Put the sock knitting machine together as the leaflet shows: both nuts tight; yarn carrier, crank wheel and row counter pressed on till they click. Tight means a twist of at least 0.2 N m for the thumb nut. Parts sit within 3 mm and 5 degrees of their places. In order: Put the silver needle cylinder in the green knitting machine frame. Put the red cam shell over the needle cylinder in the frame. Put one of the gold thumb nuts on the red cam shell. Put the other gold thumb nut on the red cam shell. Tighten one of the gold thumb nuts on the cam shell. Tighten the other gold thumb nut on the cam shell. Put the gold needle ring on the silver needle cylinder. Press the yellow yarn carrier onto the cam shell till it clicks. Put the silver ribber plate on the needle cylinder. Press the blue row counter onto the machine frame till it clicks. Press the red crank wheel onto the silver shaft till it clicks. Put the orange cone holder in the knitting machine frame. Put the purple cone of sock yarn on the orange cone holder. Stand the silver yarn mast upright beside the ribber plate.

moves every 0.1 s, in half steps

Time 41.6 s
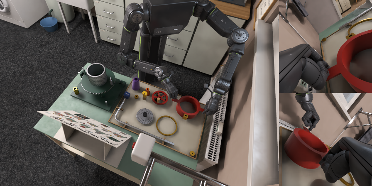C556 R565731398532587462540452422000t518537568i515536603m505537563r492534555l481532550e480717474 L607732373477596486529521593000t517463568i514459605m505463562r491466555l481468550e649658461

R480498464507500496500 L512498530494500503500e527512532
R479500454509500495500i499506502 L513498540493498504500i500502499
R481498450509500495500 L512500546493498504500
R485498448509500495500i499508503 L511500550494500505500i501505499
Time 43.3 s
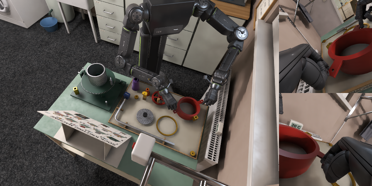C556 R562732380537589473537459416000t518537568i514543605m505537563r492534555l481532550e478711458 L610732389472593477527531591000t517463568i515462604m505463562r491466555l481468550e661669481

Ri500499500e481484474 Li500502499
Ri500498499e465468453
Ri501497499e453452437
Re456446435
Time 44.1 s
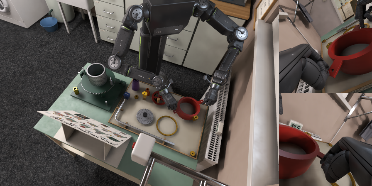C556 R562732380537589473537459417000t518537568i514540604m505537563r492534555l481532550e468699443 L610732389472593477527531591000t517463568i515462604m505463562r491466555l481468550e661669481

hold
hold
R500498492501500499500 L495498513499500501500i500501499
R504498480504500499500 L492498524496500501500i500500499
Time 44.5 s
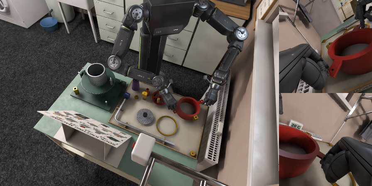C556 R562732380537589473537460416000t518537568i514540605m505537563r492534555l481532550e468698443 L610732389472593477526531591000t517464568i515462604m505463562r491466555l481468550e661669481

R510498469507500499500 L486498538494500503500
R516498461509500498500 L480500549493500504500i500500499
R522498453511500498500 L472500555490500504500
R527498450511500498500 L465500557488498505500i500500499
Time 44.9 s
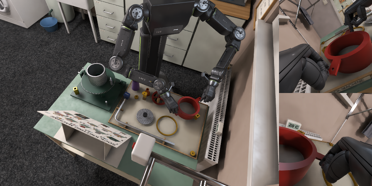C556 R564732374538590478537463414000t518537568i515535603m505537563r492534555l481532550e472696438 L607731396470592473526535590000t517463568i515461604m505463562r491466555l481468550e662675489

R534496452513502499500 L458500555487498504500i500500499
R539496456513502499500i499506502 L451500553487498504500i500499500
R543496464513502499500i499507502 L444500549489500502500
R547498468511500500500e558476466 L439500543489500502500i499498500
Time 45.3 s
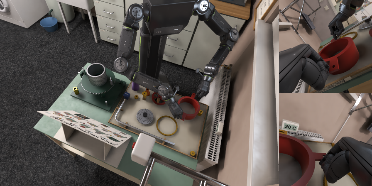C556 R571732366539591485536470412000t518537568i515537603m505537563r492534555l481532550e480693432 L600732404469589467524541588000t517463568i515460604m505463562r491466555l481468550e660684499

R549498474511500500500i499508503e561476468 L434500534487498504500
R550498478511502500500i498509503e562478473 L430500527487498504500i499497500
R553496487511502500500i499507502 L426498520487498504500
R553496492511502503500i499506502 L424498513487498501500i499496500
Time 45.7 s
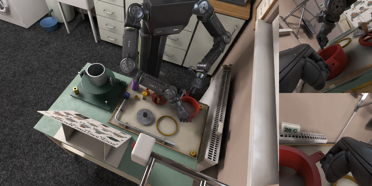C556 R579732362538592491536477409000t518537568i514541605m505537563r492534555l481532550e490689427 L589732409468586460523548585000t517463568i515461604m505463562r491466555l481468550e653695505

R554496499511502503500 L423498503487498501500
R554496505511502503500i500502501 L424498494487498501500i499495501
R552498512510502502500 L426498484486498502500i499495501
R550498516508500503500i500501500 L429498479486498499500i499494501
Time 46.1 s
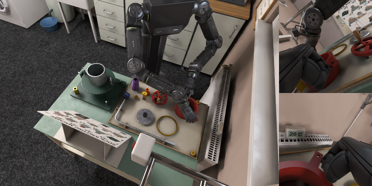C556 R588731362536593497535484408000t518537568i514544606m505537563r492534555l481532550e501687426 L577732408468583454521554582000t517463568i515461604m505463562r491466555l481468550e643704505

R547500522510502505500 L433500472486498499500
R546498526510502505500i500501500 L439500469487498498500i498492502e436532475
R540498529508502503500 L449498465489498500500
R533498530507500505500i500501500 L458498466489498500500i498491502
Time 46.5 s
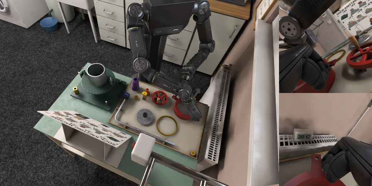C556 R596731365534594502534490407000t518537568i514542605m505537563r492534555l481532550e509686426 L567732402469579448520560578000t517463568i515461604m505463562r491466555l481468550e632710502

R526500528 L466498469492498500500i498491502
R519500526504500504500 L473498473492498500500i498490502
R512500519 L481496482i498490502
R505498512 L490496493
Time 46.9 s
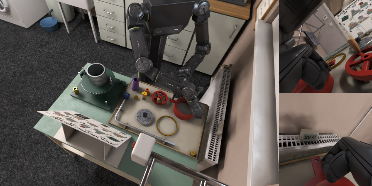C556 R600732369532595505535493406000t518537568i514541605m505537563r492534555l481532550e512685427 L562732397469577444520563575000t517463568i514460605m505463562r491466555l481468550e625713500

R499488499 L500488506i498489502
R492476488 L506474516
R491450487 L506450516
R493430493i500501500e488472478 L502430511i499498500
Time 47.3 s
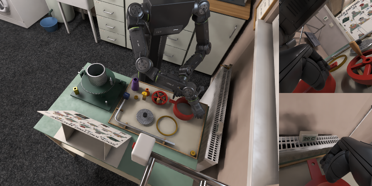C556 R600729368532595505535493406000t518537568i515540604m505537563r492534555l481532550e511684426 L562729398469576443520563575000t517463568i513454606m505463562r491466555l481468550e627712500

R496416496e487466477 L503418506i501504499
R497416500i500501500 L501416504i501505499
R497422500i500501500 L501424504i501503499
R499434501i500501500 L498436504
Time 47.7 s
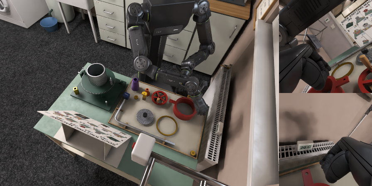C556 R599714367532595505534493406000t518537568i515538604m505537563r492534555l481532550e509679422 L563714399470577443520563575000t517463568i515459605m505463562r491466555l481468550e632709496

R499458501i499500500 L497458503
Ri499500500
R499494501i500501501 Li500501500
Ri500502501
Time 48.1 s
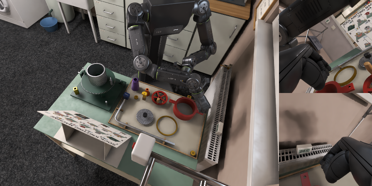C556 R599709367532595505535493406000t518537568i515538604m505537563r492534555l481532550e509677421 L563709400470577443520563575000t517463568i515459605m505463562r491466555l481468550e633708494

hold
hold
hold
L501500501i500499500
hold
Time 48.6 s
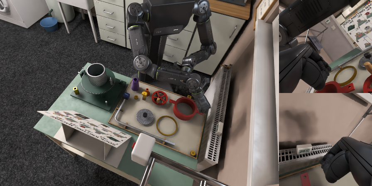C556 R599709367532595505535493406000t518537568i515540605m505537563r492534555l481532550e509677421 L563709400469576443520563575000t517463568i515461604m505463562r491466555l481468550e633708494

hold
Li499499500
Li499500500
hold
Li500499501
Li500498501 B500500497
B500500488
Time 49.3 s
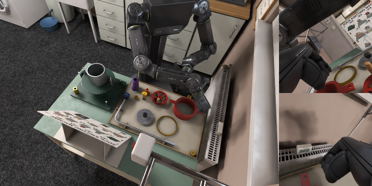C556 R599709367532595505534493406000t518537568i515540605m505537563r492534555l481532550e509677421 L563709399469576443520563575000t517463568i515461604m505463562r491466555l481468550e633708494

B500500475
B500501462
B499501450
B499501440
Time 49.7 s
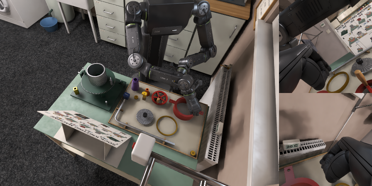C556 R583709362532595502525493403000t518537568i515540605m505537563r492534555l481532550e499677425 L551709398464576447527563572000t517463568i515460605m505463562r491466555l481468550e630708485

B500500431
B500501425
B499501422
B499501421
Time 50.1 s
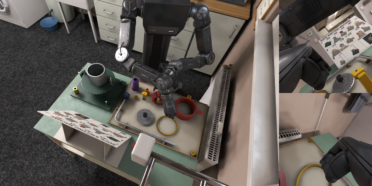C556 R550709357532595495504493400000t518537568i515540605m505537563r492534555l481532550e481677436 L525709399453577456542563565000t517463568i515460605m505463562r491466555l481468550e621708467

B500501422
B500501426
B499501433
B499500441
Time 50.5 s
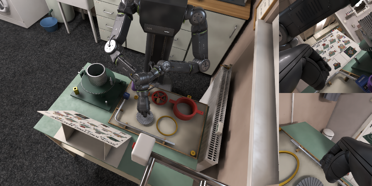C556 R515709359530595488482493402000t518537568i515540605m505537563r492534555l481532550e465677452 L500709406445577467555563555000t517463568i515460605m505463562r491466555l481468550e609708452

B500500451
B500500463
B500501477
B500500490
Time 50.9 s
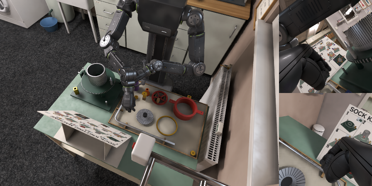C556 R497709364528595485471493404000t518537568i515540605m505537563r492534555l481532550e458677461 L488709412442577473561563548000t517463568i515460605m505463562r491466555l481468550e601708445

hold
hold
hold
hold
Lt500500506i499493502
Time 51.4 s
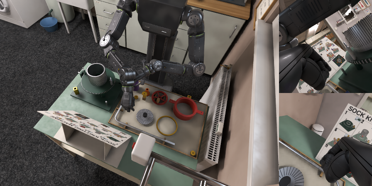C556 R497709364528595485471493405000t518537568i515540605m505537563r492534555l481532550e457677461 L488709412441576473561563548000t517463568i515460605m505463562r491466555l481468550e600708445

Lt499507524i498477504
Lt497527535i498461501
Lt496543528i499460497
Lt497538512l501500500
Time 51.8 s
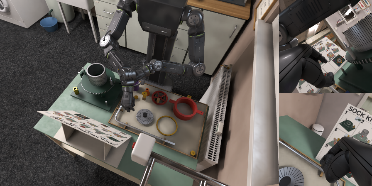C556 R497709364528595485471493405000t518537568i515540605m505537563r492534555l481532550e457677461 L488709412441576473561563548029t514486603i513426608m505463562r491466555l481468550e600708445

Lt498524500i500485496
hold
hold
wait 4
Rt499500507i498509502
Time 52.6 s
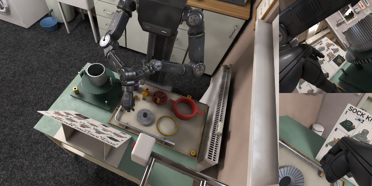C556 R497709364528595485471493405000t518537568i515540605m505537563r492534555l481532550e457677461 L488709412441576473561563548059t512510603i513414605m505463562r491466555l482468551e600708445

Rt498491526i498525504
Rt496470535i498540501
Rt496455526i500540497l501500500
Rt497465511i500527495
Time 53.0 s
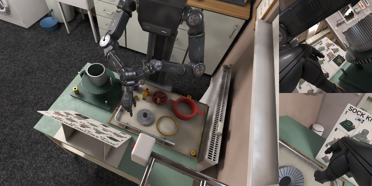C556 R497709364528595485471493405032t514512603i513576607m505537563r492534555l481532550e457677461 L488709412441576473561563548059t512510603i513414605m505463562r491466555l482468551e600708445

Rt499479500
Rt500491499
Rt500495499
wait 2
Rt500504501i500497500 L529498493503498500500t500497501i500504501
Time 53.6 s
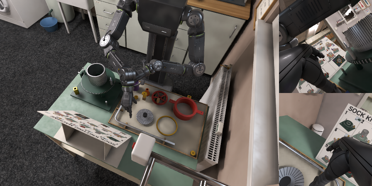C556 R497709364528595485471493405059t513489603i513586605m505537563r492534555l482532550e457677461 L488709412441576473561563548059t512510603i513414605m505463562r491466555l482468551e600708445

Rt500509501i500491500 L562500481507498499500t500492501i500509501
Rt500512501i500489500 L595500470514496501500t500489501i500511500
Rt500513500 L612502462521492499500t500487500
Rt500512500i500493499 L621502460526490498500t500489500i500503498
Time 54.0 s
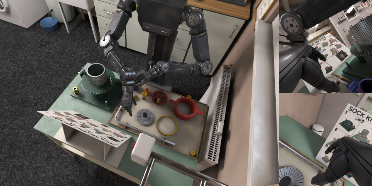C556 R497709364528595485471493405041t513502605i513574605m505537563r492534555l482532550e457677461 L501709407442578477560560554041t513499605i513427606m505463562r491466555l482468551e613703444

R504498504t500505500 L623502460527490497500t500496500
R526500514500502497500i500499500 L625502458528490498500t500495500i500504500e611410493
R555500528499502496500t500511499i501490499m500500499r500500499l500501499 L625504458528490498500t500496500i500506500l500500499e605400496
R585502539498504491500t500501500i500499500m499500500r500500501l500501500 L626504457528490498500t501480498i501521498m500500498r500500498l500500498e596390498
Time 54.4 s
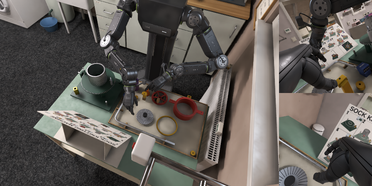C556 R501709366529594484470494405030t513509605i513568605m505537562r492534555l482533550e458678462 L522710400444582487557549566032t513491605i513430605m505463562r491466555l482468550e632689443

R601504548498504489500t500505500i500494500m500500499r500501500 L626504457528490498500t500499500i500501500m499500500r501500500l500499500e586384502
R613508551498506486500t499497500i499504500m500500501r500500501l500500501 L623506457528490498500t500503500m500500501r500500501e572380501
R614510553499506484500i500503500 L621508460527490497500r500500501
R607510551499506484500t500498500 L612508462527490497500
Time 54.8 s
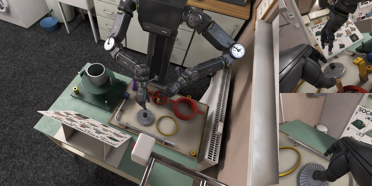C556 R519710373535592482467494406028t513511604i513567605m505537563r492534556l482533550e464684463 L544712393445583498553537576028t513489605i513432605m505463562r492466555l482467550e646669444

R597512546498506486500t500499500 L606508465524490497500
R587512542499506487500 L598506467523490498500
R581512537498504489500m500500499e538516500 L589506470520492498500
R576512536499504490500e527500494 L583506472520492498500
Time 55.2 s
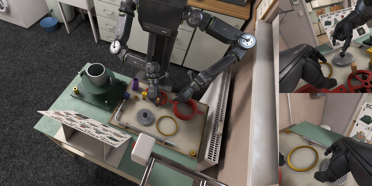C556 R536713380542589480463496407030t513510604i513569605m505537563r492534556l482533550e472689464 L562713387446584507549525584030t513490605i513431605m505463563r492466555l482467550e651653445

R575514537499504490500e520488487 L582508474520492498500
R583520540500504489500e523480481 L593512468523492498500
R587530542499504487500e529478479 L606516465523492498500
R585540539500504489500e535478479 L615518462524492500500
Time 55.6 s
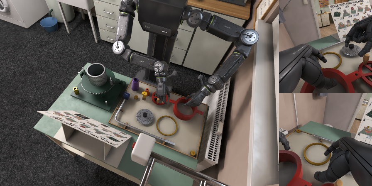C556 R550716387547586478460498408030t513510604i513569605m505537562r492534556l482533550e476687461 L578716381447583515545513588030t513490605i513431605m505463563r492466555l482467550e653649447

R569546534500502492500e533482483 L612522465523492498500
R547550525e530496494 L599530469518492499500
R525546515500500497500e523506501 L582536474514494498500
R510530507 L557544482
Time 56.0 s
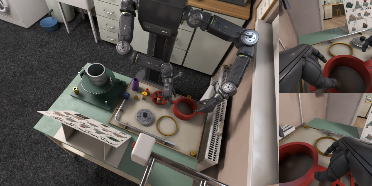C556 R560725391550584478459500409030t513510604i513569605m505537562r492534556l482533550e481686460 L596721375446581523541502591030t513490605i513431605m505463563r492466555l482467550e652650447

L537542490
R500502503 L517530498
hold
hold
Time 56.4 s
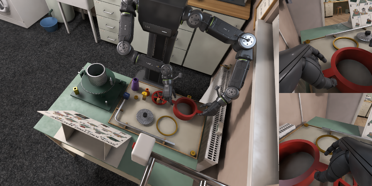C556 R561727391550584478459500409030t513510604i513569605m505537562r492534556l482533550e482686460 L600726374446581524541500591030t513490605i513431605m505463563r492466555l482467550e651654445

hold
L499498501500500500500
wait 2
R498498504
hold
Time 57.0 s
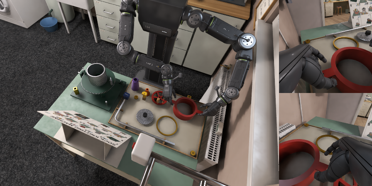C556 R561727391550584478459500409030t513510604i513569605m505537562r492534556l482533550e482686460 L600727374446581524541500591030t513490605i513431605m505463563r492466555l482467550e651654445

R497498503
hold
hold
hold
R501514504 L500512503
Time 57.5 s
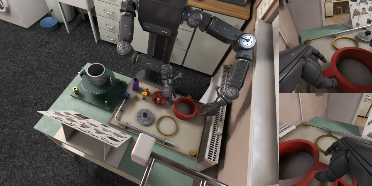C556 R560727391550584478459500409030t513510604i513569605m505537562r492534556l482533550e482686460 L600727374446581524541500591030t513490605i513431605m505463563r492466555l482467550e651654445

R501528504499502501500 L501524501
R501536504 L500534503
R500534503 L500532503
R498522504 L500520503
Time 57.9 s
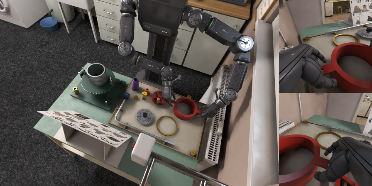C556 R561732391549584477458499409030t513510604i513569605m505537562r492534556l482533550e483689462 L601732374446581524541500591030t513490605i513431605m505463563r492466555l482467550e650658445

hold
hold
R500498503
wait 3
L497498503
hold
